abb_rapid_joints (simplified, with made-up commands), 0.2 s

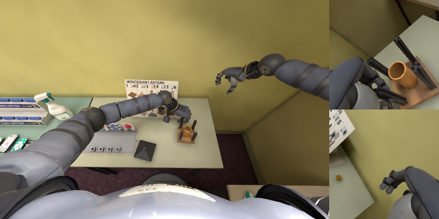R joints 85 63 -96 99 80 -43 9, 575 -281 291, 0 0 -100, 87 50 0, 55, tips 15 12 124, 24 82 126, 7 82 125, -10 40 66, -21 39 59. L joints 52 12 -80 74 79 -50 -43, 466 -90 103, 0 -1 -100, 6 100 -1, 6, tips 15 -30 125, 16 -56 125, 7 -46 62, -10 -43 56, -22 -42 51. Torso joints 785. Base. Camera 120 2 756, 55 2 -83, 4 -100 0
T_ROB_R: MoveAbsJ [85.4,63.4,-96.5,99.5,80.4,-43.2,9.4], v10, fine, tool0;
T_ROB_R: g_MoveTo 54.9;
T_ROB_R: Set_thumb [15.0,11.7,124.4];
T_ROB_R: Set_index [24.0,81.6,125.6];
T_ROB_R: Set_middle [6.6,81.6,125.0];
T_ROB_R: Set_ring [-9.7,40.0,66.1];
T_ROB_R: Set_little [-21.1,39.4,59.5];
T_ROB_L: MoveAbsJ [51.6,12.2,-79.9,74.0,78.8,-50.4,-43.0], v10, fine, tool0;
T_ROB_L: g_MoveTo 6.1;
T_ROB_L: Set_thumb [14.5,-29.9,124.8];
T_ROB_L: Set_index [16.0,-56.3,125.2];
T_ROB_L: Set_middle [6.8,-45.7,62.3];
T_ROB_L: Set_ring [-10.0,-43.2,55.8];
T_ROB_L: Set_little [-21.9,-41.7,50.5];
Set_torso [785.1];
Set_base [0.0,0.0,0.0];

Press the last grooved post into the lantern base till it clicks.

T_ROB_R: MoveAbsJ [85.4,63.4,-96.5,99.6,80.3,-43.2,9.5], v10, fine, tool0;
T_ROB_R: g_MoveTo 55.1;
T_ROB_R: Set_index [24.0,81.8,125.6];
T_ROB_R: Set_middle [6.6,81.1,124.9];
T_ROB_R: Set_ring [-9.8,40.0,66.2];
T_ROB_R: Set_little [-21.7,39.4,58.9];
T_ROB_L: MoveAbsJ [51.7,12.7,-79.9,74.8,78.5,-50.7,-42.4], v20, fine, tool0;
T_ROB_L: g_MoveTo 10.6;
T_ROB_L: Set_thumb [14.5,-25.9,124.8];
T_ROB_L: Set_index [15.0,-59.3,125.2];
T_ROB_L: Set_middle [6.8,-44.6,63.5];
T_ROB_L: Set_ring [-10.3,-42.6,56.0];
T_ROB_L: Set_little [-21.5,-41.8,50.4];
